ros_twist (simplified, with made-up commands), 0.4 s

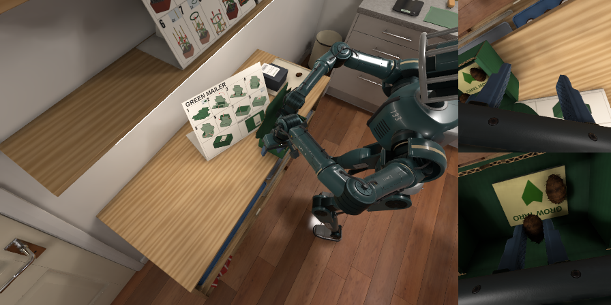R 506 50 922, 14 -4 -99, 27 96 0, 23. L 513 235 993, 17 -5 -98, 81 57 11, 60. Base. Camera 496 814 1863, 17 -50 -85, -95 -32 0

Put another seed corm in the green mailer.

right_twist: {linear: {x: 0.008, y: 0.005, z: -0.086}, angular: {x: 0.00, y: 0.00, z: 0.00}}
right_gripper: {position: 0.039}
left_twist: {linear: {x: 0.000, y: 0.000, z: 0.000}, angular: {x: 0.00, y: 0.00, z: 0.00}}
left_gripper: {position: 0.060}
cmd_vel: {linear: {x: 0.000, y: 0.000}, angular: {z: 0.000}}
